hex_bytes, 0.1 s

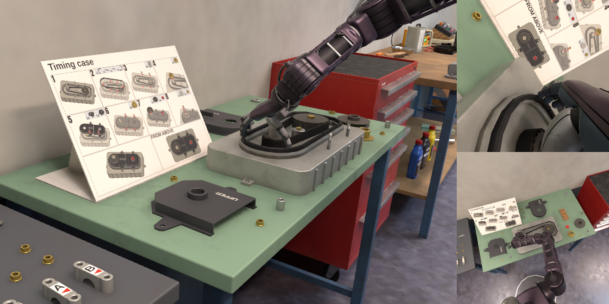R 112 364 1141, 19 94 29, -83 0 55, 81, tips 13 -22 97, 17 100 98, 3 101 99, -11 101 95, -24 98 78. Base. Camera 455, 2 33 94, 100 -7 0

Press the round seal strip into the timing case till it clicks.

80A7FF81F800800800000800800800800800800800800800800800800800800800800800800
